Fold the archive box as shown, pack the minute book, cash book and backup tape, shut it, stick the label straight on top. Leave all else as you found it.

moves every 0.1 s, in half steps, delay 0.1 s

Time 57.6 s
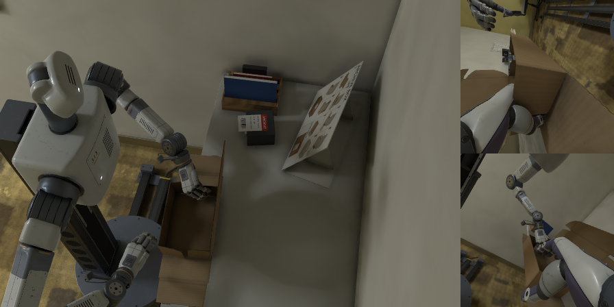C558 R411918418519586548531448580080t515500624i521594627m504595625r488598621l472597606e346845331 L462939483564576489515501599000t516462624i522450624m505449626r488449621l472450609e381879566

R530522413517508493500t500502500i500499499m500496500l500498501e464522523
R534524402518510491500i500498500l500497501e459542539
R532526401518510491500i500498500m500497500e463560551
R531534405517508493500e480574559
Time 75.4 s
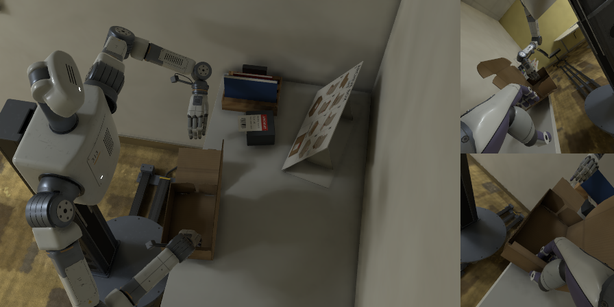C558 R447935424498598482511518598007t516534624i520556624m505556623r488558620l472556610e391874351 L453918540496591458510542590069t515495625i521411626m504411625r488410622l473412609e390851592

hold
L502516501502500501500
L500532500504500499500
L500552500511500500500
L501564498515498499500
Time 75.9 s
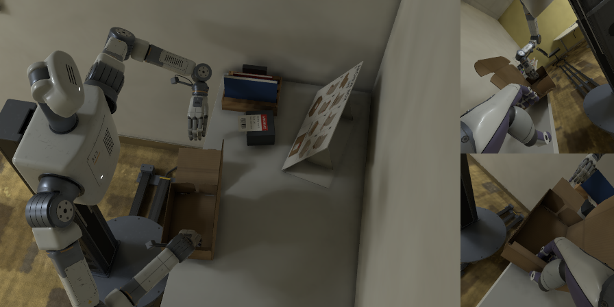C558 R447935424498598482511518598007t516534624i520556624m505556623r488558620l472556610e391874351 L453921540496591459510541591069t515495625i521411626m504411625r488410622l473412609e390852591

L500568489522498499500
L498560480522500497500
L498524474503500497500e505512493
L498488470483500500500
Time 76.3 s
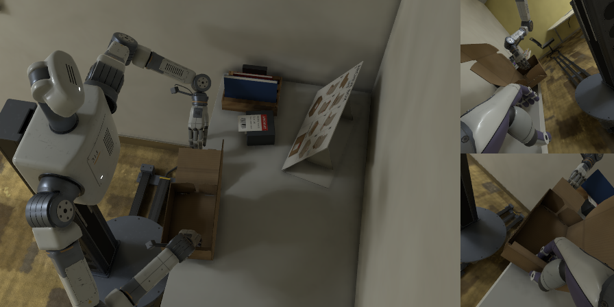C558 R447935424498598482511518598007t516534624i520556624m505556623r488558620l472556610e391874351 L453934539497596472510528595069t515495625i521411626m504411625r488410622l473412609e391856589

L498466463475500504500
L499458455480500503500
L501454448489500502500
L506452441
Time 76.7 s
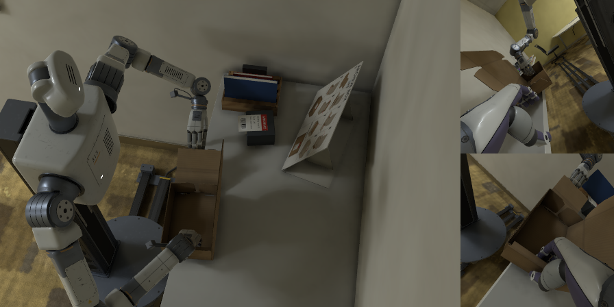C558 R447935424498598482511518598007t516534624i520556624m505556623r488558620l472556610e391874351 L452929531496592460509540591069t515495625i521411626m504411625r488410622l473412609e390858587

L509456438498500499500
L510462434m499500500e515498501
L514468431
L513474426
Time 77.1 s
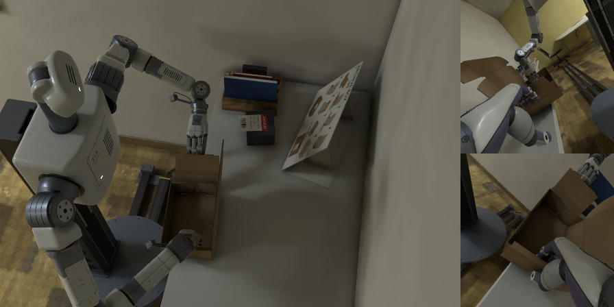C558 R447935424498598482511518598007t516534624i520556624m505556623r488558620l472556610e391874351 L453920518496591458509542590069t515495625i521411626m504411625r488410622l473412609e391858588

L507482424m500499500
L503486425
L500488439494500500500
L499490449489500500500t500501500i500499499m500497500r500499500l499496499
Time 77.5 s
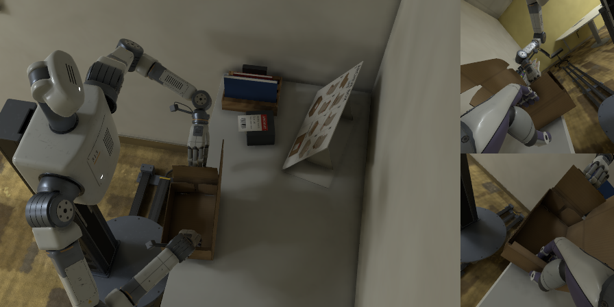C558 R447935424498598482511518598007t516534624i520556624m505556623r488558620l472556610e391874351 L454915503496591458509542590069t515495625i521411626m504411625r488410622l473412609e396861585

L497498454487500502500
L497506454489500502500i500499500m500497500
L497514454t500501500
L497520454i500498500
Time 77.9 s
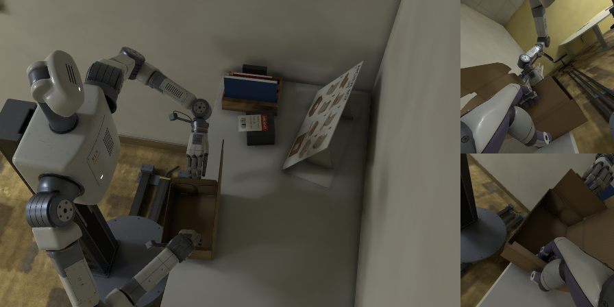C558 R447935424498598482511518598007t516534624i520556624m505556623r488558620l472556610e391874351 L454914492495587451509549587070t515496625i521412625m504410625r488409622l472408608e396867580

L497532454i500497500
L497544459t500499500i500498500m500499500
L499552472494500500500
L500554481489500500500t500496500i500504500m500505501r500504500l500505501
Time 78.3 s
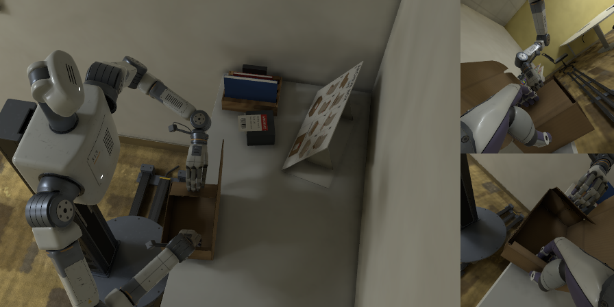C558 R447935424498598482511518598007t516534624i520556624m505556623r488558620l472556610e391874351 L453920483495586450509550586071t515496625i521410626m504410625r488409622l472408608e397874574

L500540489502498501500t500496500e503512486
L501524492520500498500t500496500i500504500m500505500r500504500l500506500
L501512496527500497500t500496500i500504500m500498500r500504500l500505500
L501510496527500497500t500496500i500504500r500504500l500505500
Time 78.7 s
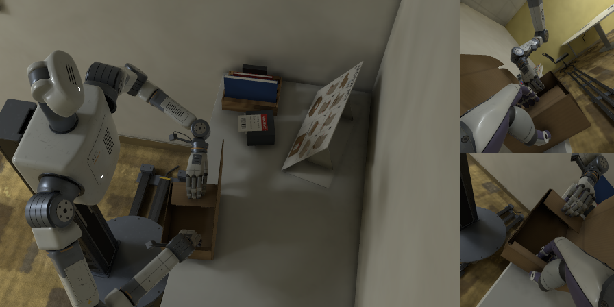C558 R447935424499598482511518598007t516534624i520556624m505556623r488558620l472556610e391874351 L453929481495588454509547588063t515492625i521414626m504414625r488414622l473415609e399876572

L501510498526500498500t500496500i500499500r500505500l500505500
L503508499524500498500t500496500r500505500l500505500
L503508499522500497500t500496500r500505500l500505500
L502510501522500497500t500496500r500500499l500505500
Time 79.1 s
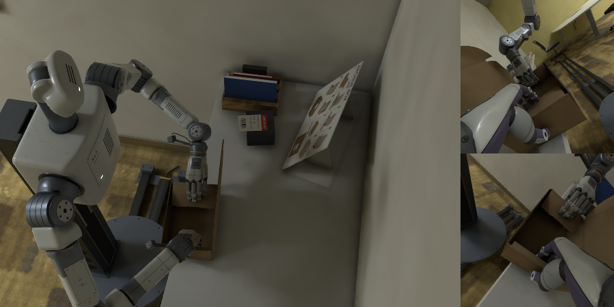C558 R447935424499598482511518598007t516534624i520556624m505556623r488558620l472556610e391874351 L452930481497595469510531595060t515487625i521413626m504411626r488418622l473421609e403874573

Rt503529487m500493497 L502510501522500499500t500496500l500505500
L502510501522500499500t500496500l500505500
L501510503520500498500t500496500l500505500
L501508503517500500500l500505500
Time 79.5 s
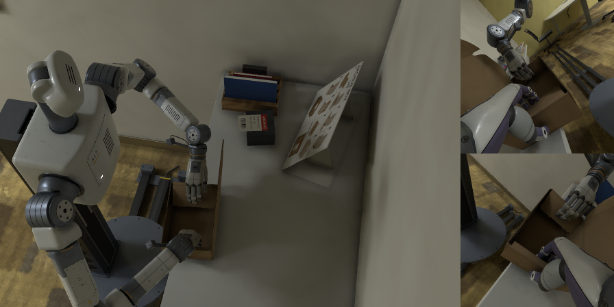C558 R447935424499598482511518598007t515534624i520556624m504556623r488558620l472556610e391874351 L453932481499598482510518598056t515483625i521413625m504411626r488418621l473427609e406874573

L501506503517500500500t500496500r500500501l500502500
L501506503519500500500l500499500
L502506505517500500500t500496500l500499500
L502506505515500499500t500496500
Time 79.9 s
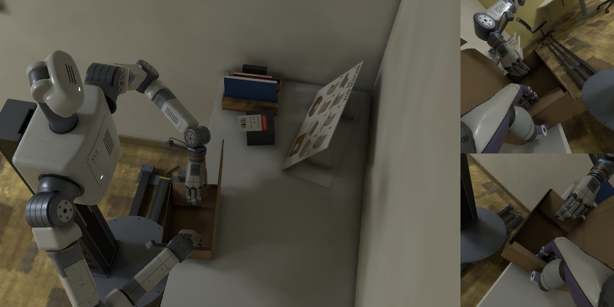C558 R447935424499598482511518598007t515534624i520556624m504556623r488558620l472556610e391874351 L453932482500600494510506599052t515479625i521413625m504411626r488417622l473429609e409875571

L502504505513500500500
L502504505511500500500t500496500
L502504507513500500500
L502504507513498500500t500496500i499500500r499500500
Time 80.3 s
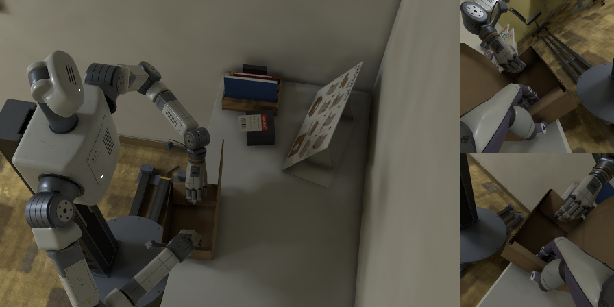C558 R447935424499598482511518598007t515534624i520556624m504556623r488558620l472556610e391874351 L453933483501600503510497599048t515475625i521413625m504411626r488417622l473428609e410875570

L501504504515500501500t499497500
L501504503515500499500t499496500l500501500
L503502503515500499500t500497500l500501500
L502502505513500500500t500497500i501500500
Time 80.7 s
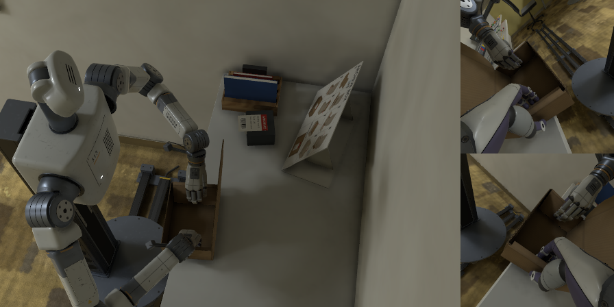C558 R447935424499598482511518598007t515534624i520556624m504556623r488558620l472556610e391874351 L453933484502599513510487599044t515471625i520412625m504411626r487416622l472427609e412876569

L502502505508500501500t500497500
L502500505
Lt500497500l500501500
Lt500497500r501500500l500501500
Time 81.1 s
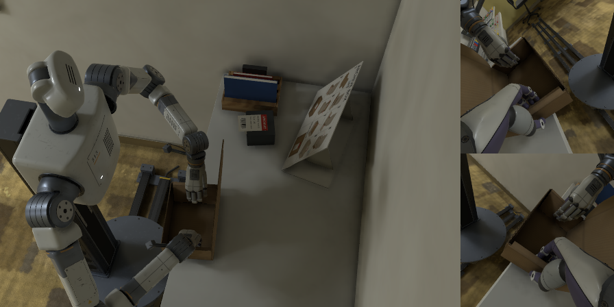C558 R447935424498598482511518598007t515534624i520556624m504556623r488558620l472556610e391874351 L453933485502598519510481598041t515467625i521412625m504411626r487415622l472427609e413877567

Lt500497500l500501500
Lt500497500
Lt500496500l500501500
Lt500500499l500498500
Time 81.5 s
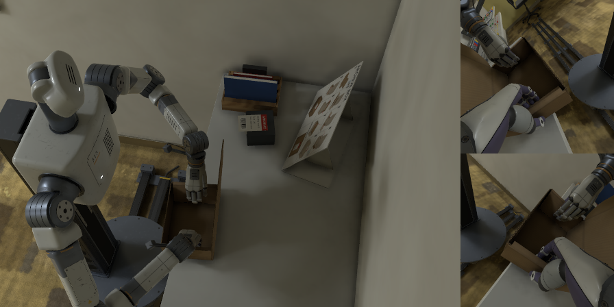C558 R447935424498598482511518598007t515534624i520556624m504556623r488558620l472556610e391874351 L453933485502598519510481598037t515464625i521412625m504411626r488415622l472426609e414877568

Lt500494497i499504500m500502499l500489500
hold
Lm500502500
Li500505500m500502500r500502500
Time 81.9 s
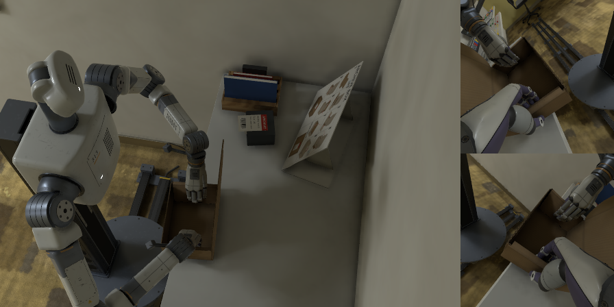C558 R447935424498598482511518598007t515534624i520556624m504556623r488558620l472556610e391874351 L453933486502598519510481598035t515462623i521412625m504412625r488415622l472416609e413877568

Lt501494498
Lt501493498i500505500m500502500
Lt501492497i500505500m500502500r500502500
Lt501491497i500505500
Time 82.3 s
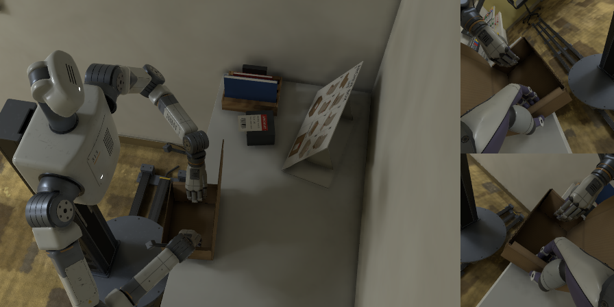C558 R447935424498598482511518598007t515534624i520556624m504556623r488558620l472556610e391874351 L453933486502598519510481598033t515462623i521414625m504413625r488416622l472415609e413877568

Lt501490497i500506500m500502500r500503500
Lt501489496
Lt501488496i500506500m500502500l500501500
L500498500t501487495i500506500m500503500r500503499
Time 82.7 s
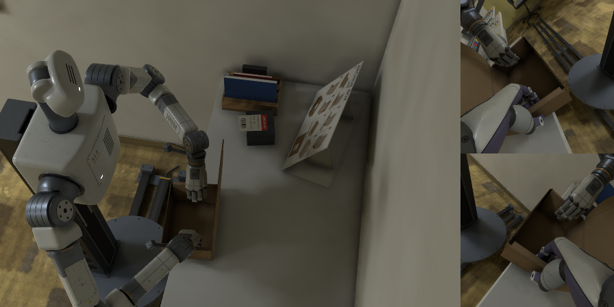C558 R447935424498598482511518598007t515534624i520556624m504556623r488558620l472556610e391874351 L453933486502598519510481598030t515461623i521416625m504415625r488417622l472415609e413877568

Lt501486495i500507500
L502498501t502486495i500507500m500503500r500503500l500501500
L502498501t502485494i500508499r500503500
L502498501t502484493i500509499m500504499l500501500
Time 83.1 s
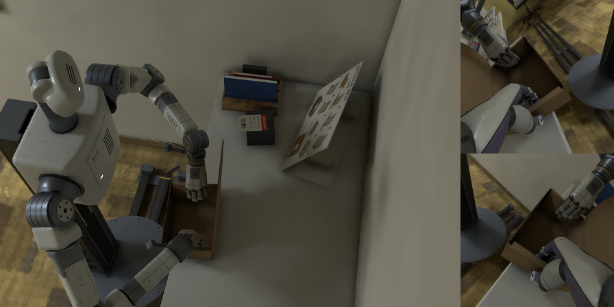C558 R447935423498598482511518598007t515534624i520556624m504556623r488558620l472556610e391874351 L453932486502598519510481598027t515458623i521417626m504416625r488418622l473417609e413876568

Lt502483493i500510499r500504500l500501500
Lt502482493i500511499m500505499
Lt502481492r500504500l500501500
Lt502480491i499512499m500505499r500505499l500501500
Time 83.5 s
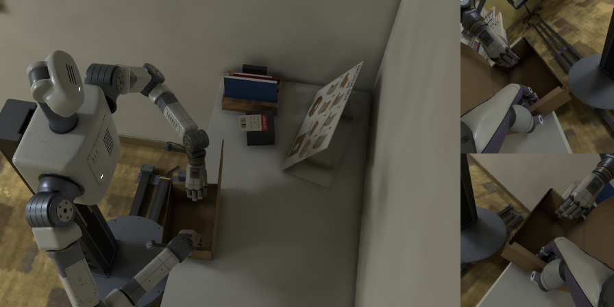C558 R447935423498598482511518598007t515534624i520556624m504556623r488558620l472556610e391874351 L453932487502598519510481598025t515458623i521418625m504417625r488419622l473418609e413876568

Lt502479490i499512499m500505499l500501500
Lt503478490i500513499l500501500
Lt503476489m500505500r500504500l500502500
Lt503475488i500513498r500504500
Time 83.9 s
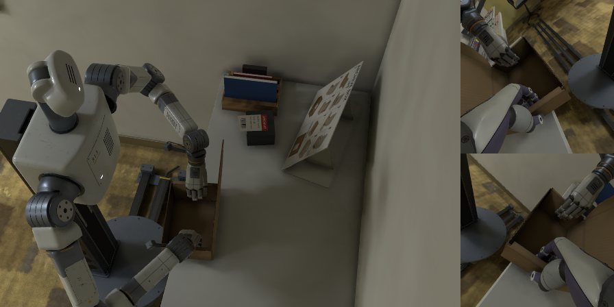C558 R447935423498598482511518598007t515534624i520556624m504556623r488558620l472556610e391874351 L453932487502598519510481598023t515458623i521419625m504419624r488421621l473419609e413876569

L501498498t503474487i499514498m500505499r500505500
Lm500506499
L501498498i500514498r500505499l500501500
L501498498t503475488i500513498l500502500
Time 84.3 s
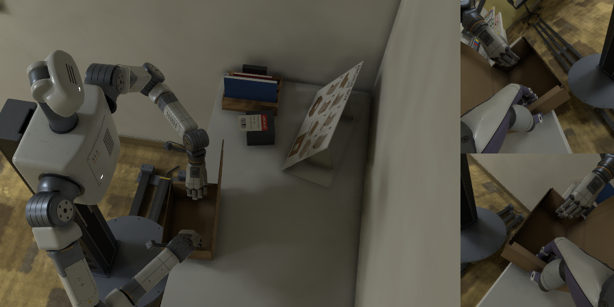C558 R447935423498598482511518598007t515534624i520556624m504556623r488558620l472556610e391874351 L453932487502598519510481598018t515455622i521422625m504421624r488423621l473420609e413876569

L501498498i500513498m500504499r500504499
Lt503479490m500504499r500505500
Li499511498m500504500r500505500l500502500
Lt502479491i499512498m500504500r500503500
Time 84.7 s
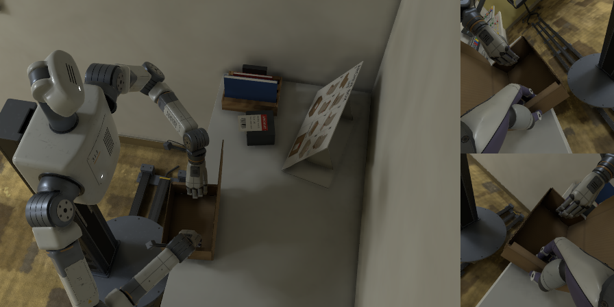C558 R447935423498598482511518598007t515534624i520555624m504556623r488558620l472556610e391874351 L453932488502598519510481598009t515450621i521426625m504425624r487426621l473422609e413875569

Lt503478490i499512497r500503500
Lt503477489i500512497m500504499l500502500
Lt503476489i500513497r500504499
hold
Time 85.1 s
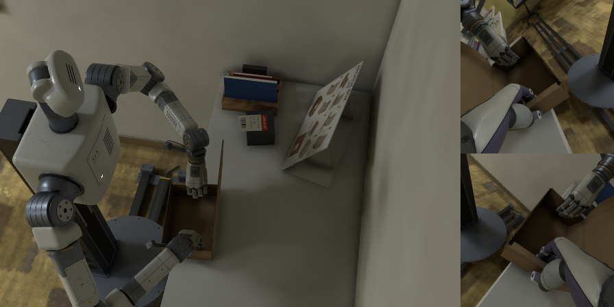C558 R447935423498598482511518598007t515534624i520555624m504556623r488558620l472556610e391874351 L453932488502598519510481598008t515450623i521427625m504426624r487427621l473425609e413875569

Lt503476488l499502500
L500500494
L500504494
L500510494l500499500
L500514494
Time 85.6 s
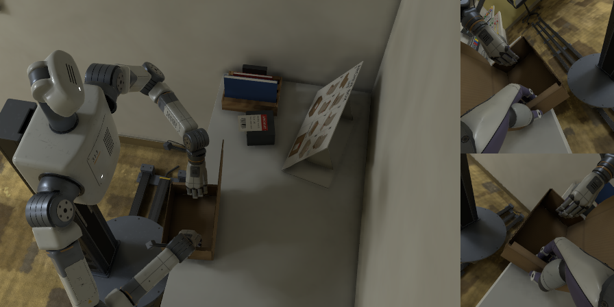C558 R447935423498598482511518598007t515534624i520555624m504556623r488558620l472556610e391874351 L453932488502598519510480598008t515450623i521427625m504427624r487427621l472427609e413875569

L500518494
L500524494t503475487i500511497l500501500
L499526496
L501524496t504471484i499510498
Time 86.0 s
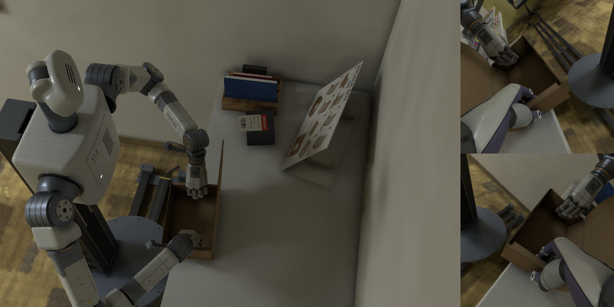C558 R447935423499598482511518598007t515534624i520555624m504556623r488558620l472556610e391874351 L453934488502598519510481598008t515451624i521429624m504428623r487429621l472426609e413876569

Ll500499500
L499516496
hold
Ll500501500
Lt503475488i500509499l500501500
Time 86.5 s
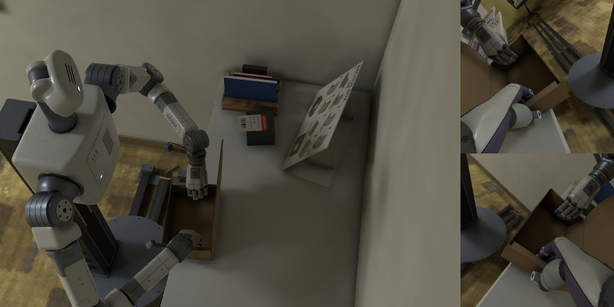C558 R447935423499598482511518598007t515534624i520555624m504556623r488558620l472556610e391874351 L453935488503598518510482598007t515451624i521429624m504428623r487429621l473426609e413876569

L499510496t501489496i500504500m500501500r500501500
R499508497 L499504496t500501500i500499500m500499500r500499500l500499500
L499502496t500502499i500497500m500497500r500497500l500496500
R499506497 L501502496t500505499i500495500m500495500r500495500l500494500
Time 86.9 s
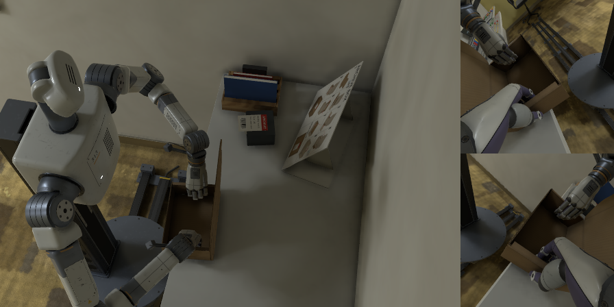C558 R447935423498598482511518598007t515534624i520556624m504556623r488558620l472556610e391874351 L453935487502598519510481598012t514455624i521428624m504427623r487428621l473425609e413876569

Lt500519499i500490501m500491501r500492501l500492500
Lt502519497i500494500m500495501r500496501l500497500
L501490498496498501500t501519499i500499500m500500501r500501501l500503500
L501476496487496500500t500509501i500505501m500506501r500506500l500507500
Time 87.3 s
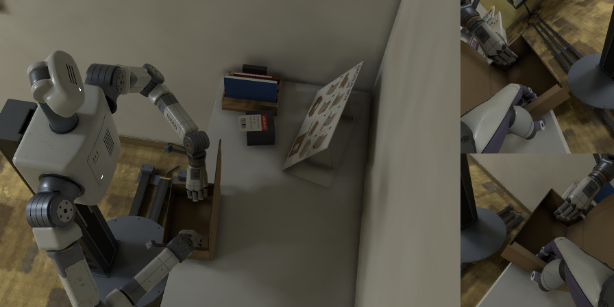C558 R447935423498598482511518598007t515534624i520556624m504556623r488558620l472556610e391874351 L453935487502598519510481598037t515472623i521420625m504420624r487422622l473419609e413876568

L502458494478494501500t499503502i500507501m500508501r500507500l500507500
L502444494473492503500t500499501i500508500m500507500
L502430507478484503500
L498424525487474500500
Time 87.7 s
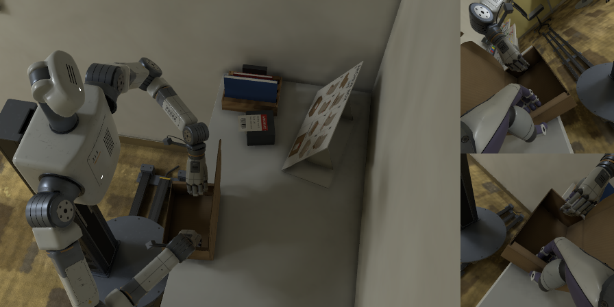C558 R447935423498598482511518598007t515534624i520556624m504556623r488558620l472556610e391874351 L453925485500600503505497600034t515477624i521429625m504429625r487429622l473427609e411873573

L494422536496468501500e470454549
L495422539500468500500e471452547
L497436533500472500500
L498452525500478500500
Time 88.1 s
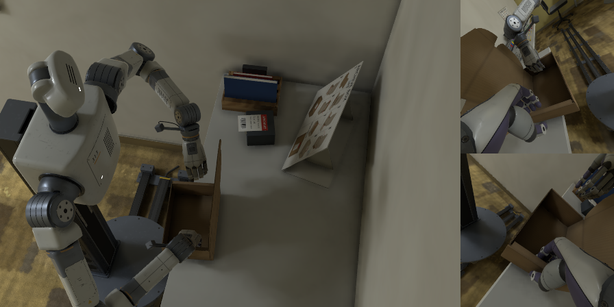C558 R447935423498598482511518598007t515534624i520556624m504556623r488558620l472556610e391874351 L453909492501600500483500599032t515477624i521430625m504430625r487429622l473427609e405863583

L499474515
L500490506502496501500
hold
hold
